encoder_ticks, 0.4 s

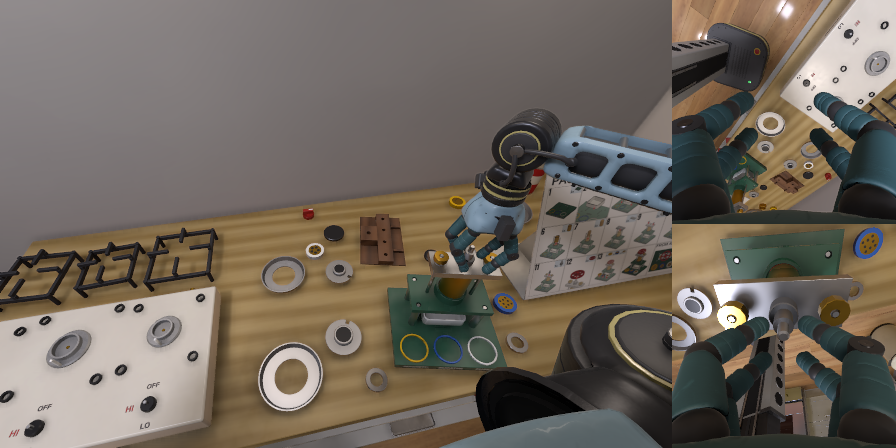R joints 72 109 -72 130 -80 90 -35, 287 -406 250, -9 6 -99, -56 -83 0, 23, tips 18 -20 131, 19 20 132, -19 19 131, -19 -19 131. L joints 115 70 -75 130 -57 113 87, 303 240 423, 0 0 -100, 94 33 0, 49, tips 19 33 131, 19 -33 131, -19 -33 131, -19 33 131. Torso joints 792. Base. Head -29 46. Camera 123 -39 668, 61 -33 -72, -48 -88 0
2864,3289,1232,3526,1140,3076,1654,23,18,-20,131,19,20,132,-19,19,131,-19,-19,131,3361,2847,1193,3522,1404,3331,3034,49,19,33,131,19,-33,131,-19,-33,131,-19,33,131,792,0,0,2048,1723,2570

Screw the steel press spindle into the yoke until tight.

2867,3281,1234,3531,1080,3111,1006,23,18,-20,131,19,19,131,-19,19,131,-19,-19,131,3362,2847,1193,3522,1404,3331,3034,50,19,33,131,19,-33,131,-19,-33,131,-19,33,131,791,0,0,2048,1724,2570
